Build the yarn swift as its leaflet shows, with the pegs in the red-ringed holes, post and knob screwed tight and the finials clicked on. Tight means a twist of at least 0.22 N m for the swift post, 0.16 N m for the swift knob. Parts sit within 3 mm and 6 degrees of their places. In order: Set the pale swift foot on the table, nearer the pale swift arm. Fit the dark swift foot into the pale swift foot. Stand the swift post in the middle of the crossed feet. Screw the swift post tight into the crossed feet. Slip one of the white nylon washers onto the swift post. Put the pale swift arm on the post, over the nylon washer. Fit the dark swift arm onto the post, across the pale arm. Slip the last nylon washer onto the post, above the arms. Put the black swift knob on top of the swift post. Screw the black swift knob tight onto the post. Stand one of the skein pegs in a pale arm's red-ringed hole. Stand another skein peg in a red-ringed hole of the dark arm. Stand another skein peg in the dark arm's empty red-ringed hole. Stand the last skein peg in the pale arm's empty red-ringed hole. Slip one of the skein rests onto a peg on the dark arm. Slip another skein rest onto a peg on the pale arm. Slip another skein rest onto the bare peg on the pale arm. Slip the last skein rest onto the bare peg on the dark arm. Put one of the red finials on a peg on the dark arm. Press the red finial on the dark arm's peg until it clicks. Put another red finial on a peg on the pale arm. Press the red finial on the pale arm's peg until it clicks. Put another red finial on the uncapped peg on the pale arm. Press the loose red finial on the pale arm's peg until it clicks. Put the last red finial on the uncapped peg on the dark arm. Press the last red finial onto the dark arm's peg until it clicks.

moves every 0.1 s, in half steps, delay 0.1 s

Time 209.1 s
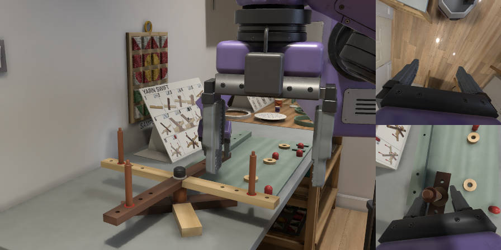C514 R524596551512582556598500480056e556522589 L520535346500600500595500468094e594518335

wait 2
R500482500
R501462502
R501424504e510466512
R505396511500502500500e520450519
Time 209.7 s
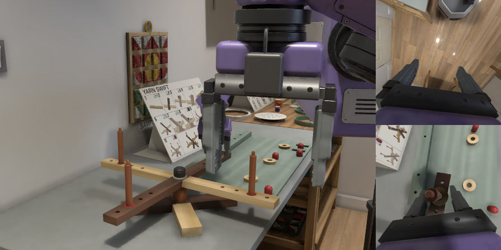C514 R524593551512582556598500480056e556521590 L520535346500600500595500468094e594518335

R516382527500504500500e541442528
R530390547500508500500
R547432576502512499500
R562478597502516499500
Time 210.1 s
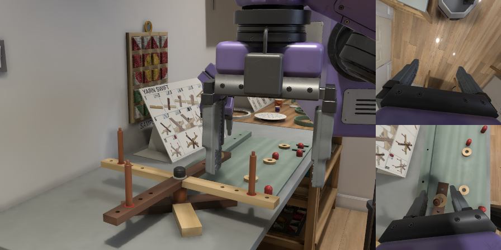C514 R527575557513582555597500477056e565511595 L520535346500600500595500468094e594518335

R575522607501520498500
R582546609502520499500
R588560603500520500500
R594568593500518500500
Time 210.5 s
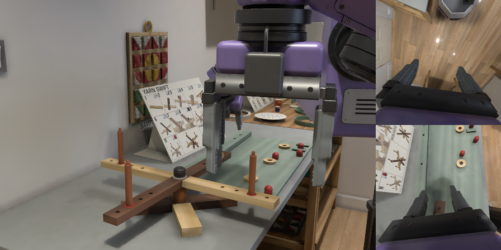C514 R537579570518582554595500469056e580510598 L520535346500600500595500468094e594518335

R601572583500518500500
R605574576500518500500
R611576568500518500500
R614576563500518500500
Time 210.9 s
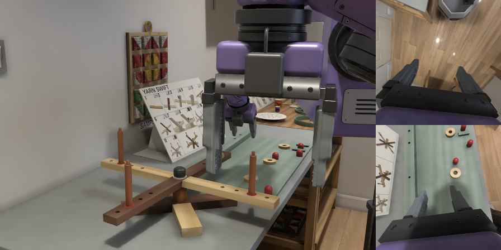C514 R553591584524582552591500458056e601506598 L520535346500600500595500468094e594518335

R615576558500518500500e566470483
R612572555500518500500
R597562547500514500500
R575546536500512500500
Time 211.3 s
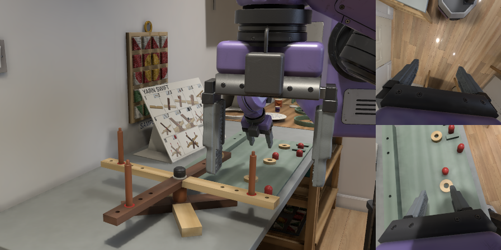C514 R570602592529582549587500450056e610502595 L520535346500600500595500468094e594518335

R546530522
R524514512
hold
hold
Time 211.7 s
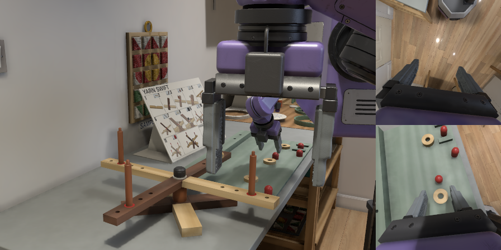C514 R576606595530582548585500448056e612501594 L520535346500600500595500468094e594518335

hold
hold
R500520500
R499540498
R499558498
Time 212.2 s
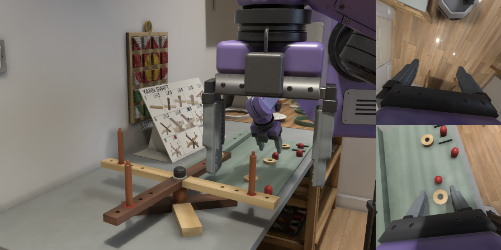C514 R576606595530582548585500447056e612501594 L520535346500600500595500468094e594518335

R499562498
R500546500
R500528500
hold
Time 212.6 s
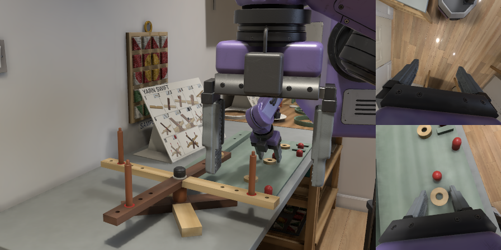C514 R576615595530582549585500447056e605505597 L520535346500600500595500468094e594518335

R501504498501500502460
R500500500500500500460
R500500500500500500460
R500500500500500500490
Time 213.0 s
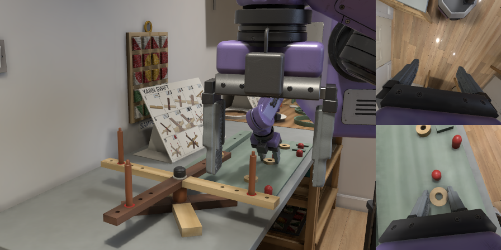C514 R576616595530582549585500447045e604506597 L520535346500600500595500468094e594518335

R500500500500500500490
R500500500500500500490
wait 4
R498482499
R491462492500498500500
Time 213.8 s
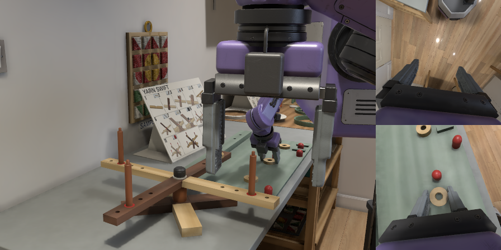C514 R576616595530582549585500447045e604506597 L520535346500600500595500468094e594518335

R466438475500496500500
R440420453500494500500
R414410435502494499500
R403404426502492499500
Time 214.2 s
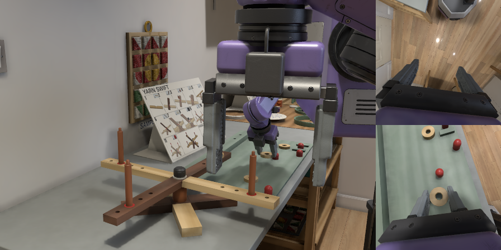C514 R569605590529582549586500449045e607504596 L520535346500600500595500468094e594518335

R398402423502492499500
R396402422500490500500
R397400420500490500500
R400400415500490500500
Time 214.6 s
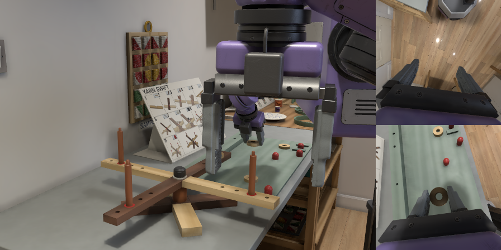C514 R556593580527582550588500452045e601507598 L520535346500600500595500468094e594518335

R405400409500490500500
R413400400502490499500
R423402393500490500500
R435406384500488500500
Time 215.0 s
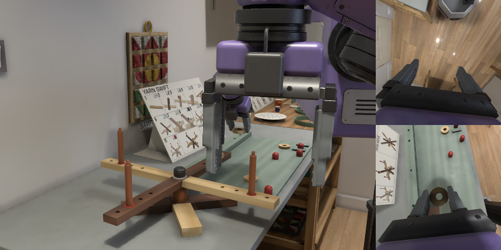C514 R542578567525582551590500457045e585510599 L520535346500600500595500468094e594518335

R452418370500488500500e335448456 Le500498500
R469434359502488499500e325426436
R487456350502488499500e319408407
R501472346501488498500e330420389
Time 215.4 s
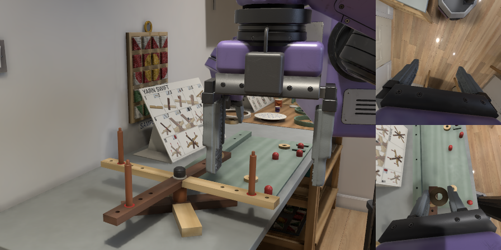C514 R534566545520582553593501463045e555502591 L520535346500600499595500468094e594518335

R510486341501488498500e339440368
R516494339499490498500e357462358
R519496336498490501500e373476343
R521498336498488501500e391488340
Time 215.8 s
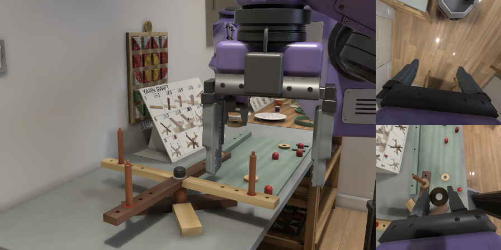C514 R535564525518581555595500469045e537494577 L520535346500600499595500468094e594518335

R520498334498488501500e409496331
R521498336498488499500e428500325
R521500336498488499500e445504326
R521504342498488499500e462508334
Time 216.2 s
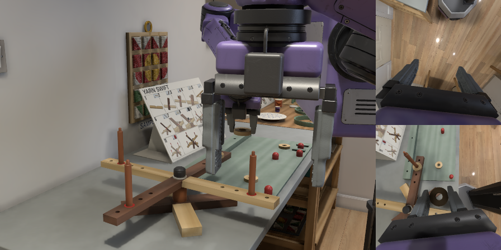C514 R537563498514581556597500475045e519492546 L520535346500600500595500468094e594518335

R517512366e476516361
R514518398498494501500e488522393
R509518437e494518437
R505512467498498501500
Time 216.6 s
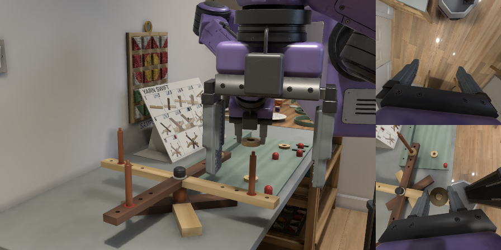C514 R539565481512581557598500479045e516494530 L520535346500600500595500468094e594518335

R502506487
hold
hold
hold
R502508501
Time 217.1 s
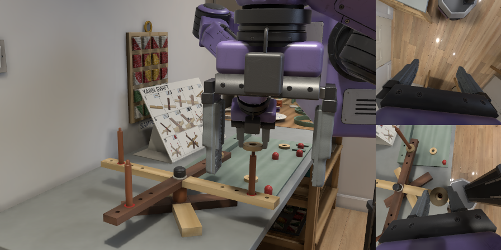C514 R540566479512582556598500480045e516495526 L520535346500600500595500468094e594518335

R504518505
R504528505
R503538503
R501554502e497548497
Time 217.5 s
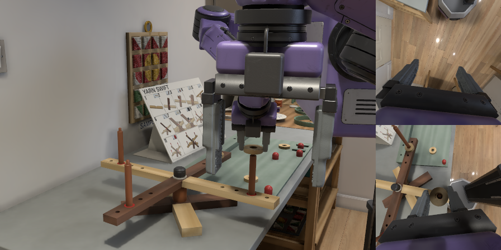C514 R540568479512582556598500480045e516497526 L520535346500600500595500468094e594518335

R500572500e495564497
R500588500e499576496
R500596500e501582498
R502598501e505582496
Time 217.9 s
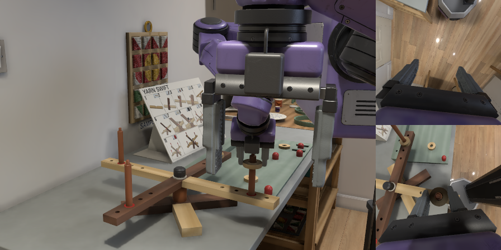C514 R540581479512581557598500480045e515507525 L520535346500600500595500468094e594518335

R502594501e508580500
R502578501
R502558499
R500536500
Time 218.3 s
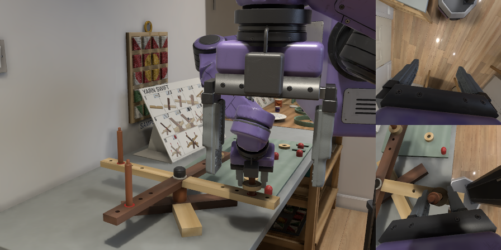C514 R540592479512581557598500480045e516516525 L520535346500600500595500468094e594518335

hold
hold
hold
hold
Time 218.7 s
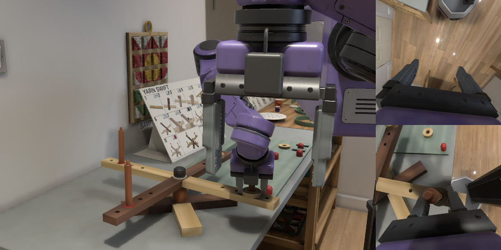C514 R540596479512582556598500480045e517520524 L520535346500600500595500468094e594518335

R500500500500500500511
hold
hold
hold
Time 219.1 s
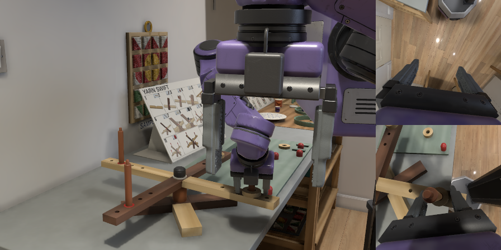C514 R540596479512582556598500480056e517520524 L520535346500600500595500468094e594518335

hold
hold
R500480500
R501458504
R503422518500504500500e490438524
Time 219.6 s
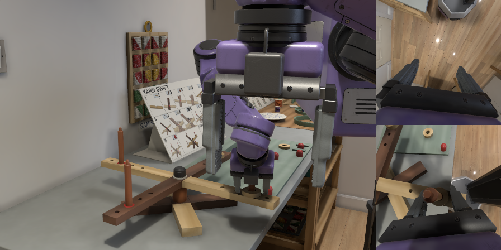C514 R540595479512582556598500480056e517519524 L520535346500600500595500468094e594518335

R505398540500510500500e491416548
R510402576500520500500e497418590
R515424610500528500500e510430628
R521460638500536500500e527458657
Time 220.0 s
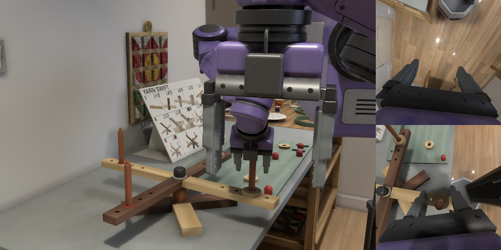C514 R541581485514582555597500475056e515509530 L520535346500600500595500468094e594518335

R524488653502540499500e545482670
R524508660502542499500e567498678
R524520662501542498500e589506682
R526524661501542498500e612508678
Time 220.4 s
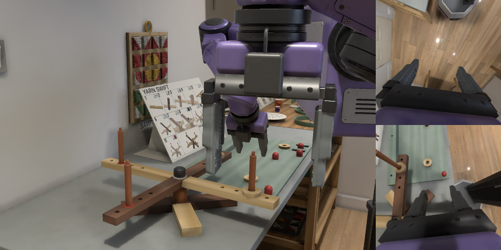C514 R544579510526582550589500454056e524505561 L520535346500600500595500468094e594518335

R528526661502542499500e637506670
R530526660502542499500e658510656
R529526658502542499500e676512638
R535526656502542499500e695514620
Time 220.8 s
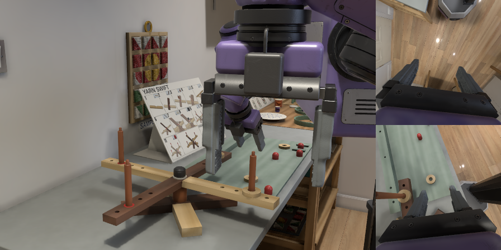C514 R547583531535582544579500438056e539506580 L520535346500600500595500468094e594518335

R543528656502542499500e709518595
R557528652502542499500
R568528649502542499500
R576528645502542499500
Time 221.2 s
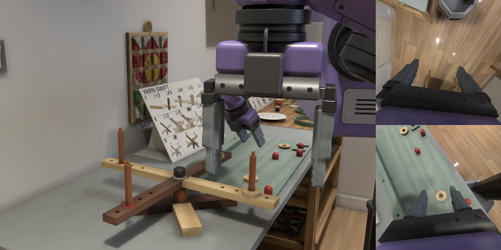C514 R555587556545582534561500421056e577508598 L520535346500600500595500468094e594518335

R581528643502540499500
R583528642502540499500
R583528642502540499500
R583528642501542498500
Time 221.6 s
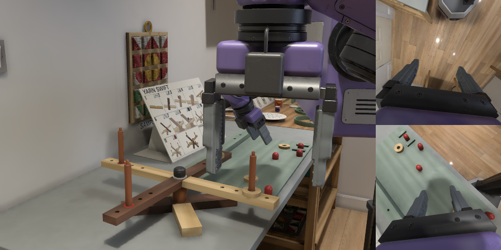C514 R565591574550583526546500411056e601510597 L520535346500600500595500468094e594518335

R583528642501542498500
R581528643501542498500
R581528641502542499500
R581530641502542499500
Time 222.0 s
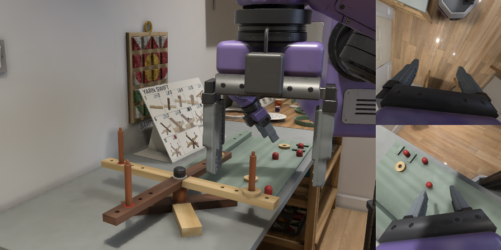C514 R578595597556582512523499403056e622512590 L520535346500600500595500468094e594518335

R581530641502542499500e535522477
R581532641502542499500
R580534639502542499500
R578536638502540499500
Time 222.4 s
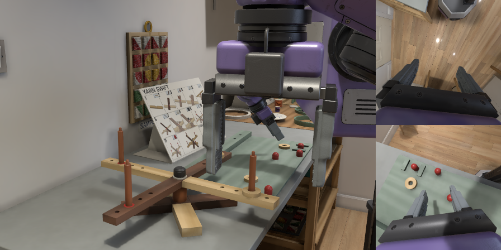C514 R588599615557582502504499400056e626514587 L520535346500600500595500468094e594518335

R575536634502538499500e467526514
R563530615502532499500
R551522589502526499500
R533514557
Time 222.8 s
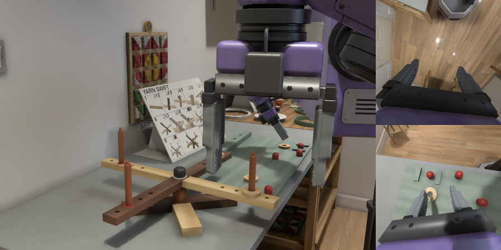C514 R599605635557582489484499401056e620518590 L520535346500600500595500468094e594518335

hold
hold
hold
hold
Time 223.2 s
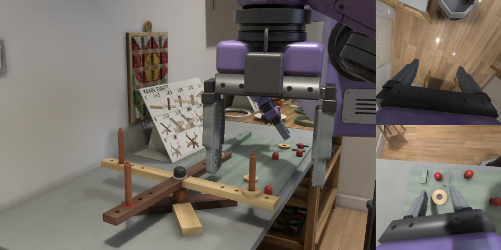C514 R601606639556582488480499402056e619519591 L520535346500600500595500468094e594518335

hold
R501520502
R499540502
R499556502e471516508
R499560502
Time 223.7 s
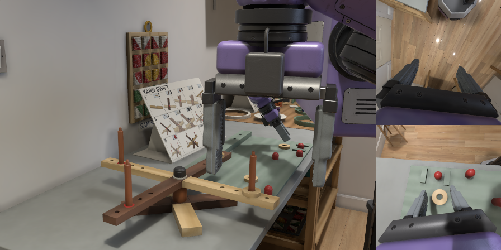C514 R601610639556582488480499402056e616520592 L520535346500600500595500468094e594518335

R499546502502500501500
hold
hold
R500502500500500500460
